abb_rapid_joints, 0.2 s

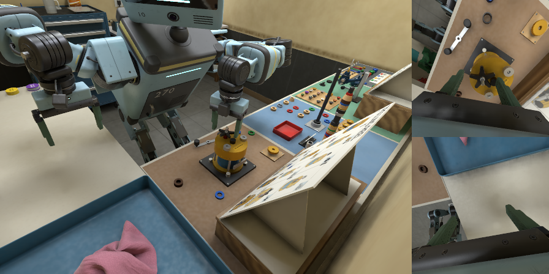R joints 68 128 -22 131 125 -83 20, 295 -439 211, 0 0 -100, 0 -100 0, 110. L joints 137 8 -90 93 -77 92 14, 462 -37 144, 0 0 -100, 95 31 0, 72. Torso joints 288. Base. Camera 862 -513 577, -57 55 -61, 66 75 6
T_ROB_R: MoveAbsJ [68.4,127.8,-21.8,130.7,124.7,-82.8,20.2], vmax, fine, tool0;
T_ROB_R: g_MoveTo 110.0;
T_ROB_L: MoveAbsJ [137.4,7.6,-89.5,92.8,-77.1,91.6,13.6], vmax, fine, tool0;
T_ROB_L: g_MoveTo 71.7;
Set_torso [287.6];
Set_base [0.0,0.0,0.0];

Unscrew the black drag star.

T_ROB_L: MoveAbsJ [135.6,7.8,-87.5,93.0,-78.8,93.4,-13.0], vmax, fine, tool0;
Set_base [0.0,0.2,0.0];
